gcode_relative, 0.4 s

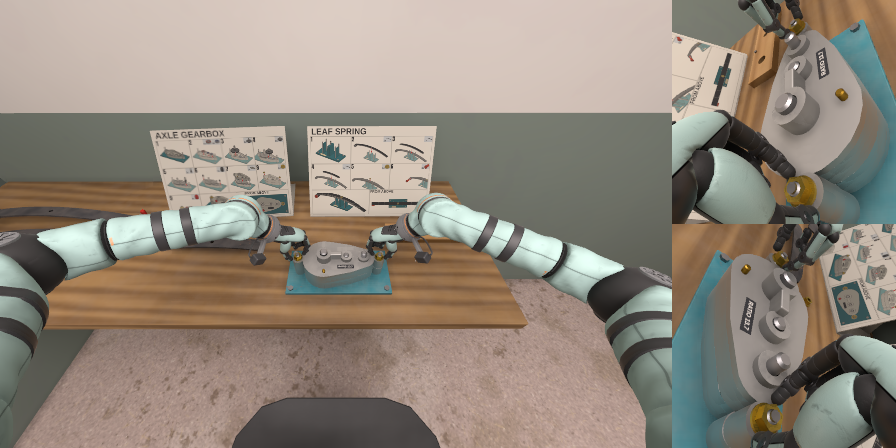R 488 -115 86, 0 -1 -100, 43 90 -1, 14, tips 11 20 104, 14 56 105, 6 36 56. L 487 104 86, -1 1 -100, -50 86 1, 15, tips 13 -20 104, 14 -59 105, 6 -36 60. Base. Head 0 41. Camera 123 0 589, 69 0 -73, 0 -100 0

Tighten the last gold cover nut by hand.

T1 G91 G1 X-0.9 Y0.7 Z0.9 A0.1 B0.2 C47.1 S13.8
T1 M100 (thumb) 1.0 0.4 0.0
T1 M100 (middle) 0.0 0.0 2.3
T2 G91 G1 X-0.6 Y1.2 Z0.2 A0.1 B0.5 C47.4 S13.6
T2 M100 (middle) 0.0 -0.4 1.6
